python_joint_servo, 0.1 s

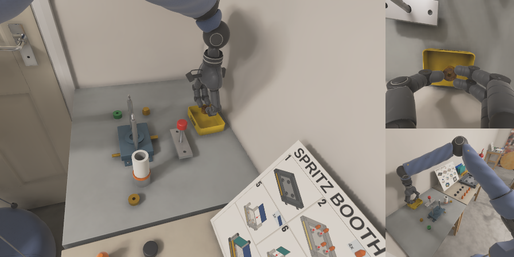R joints -41 133 18 87 -60 32 64, 774 -641 64, 0 -1 -100, 58 82 0, 19, tips 0 -23 159, 15 19 160, -15 18 160. Torso joints 514. Base. Camera 168 -924 578, 65 35 -68, 54 -84 8
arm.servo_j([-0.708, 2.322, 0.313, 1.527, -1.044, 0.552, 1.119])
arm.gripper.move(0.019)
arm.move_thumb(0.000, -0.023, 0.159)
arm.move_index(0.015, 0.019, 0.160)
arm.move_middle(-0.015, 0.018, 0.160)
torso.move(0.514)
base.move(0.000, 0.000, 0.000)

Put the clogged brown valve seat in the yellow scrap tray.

arm.servo_j([-0.719, 2.320, 0.315, 1.520, -1.039, 0.551, 1.124])
arm.gripper.move(0.004)
arm.move_thumb(0.000, -0.018, 0.157)
arm.move_index(0.015, 0.014, 0.158)
arm.move_middle(-0.015, 0.014, 0.158)
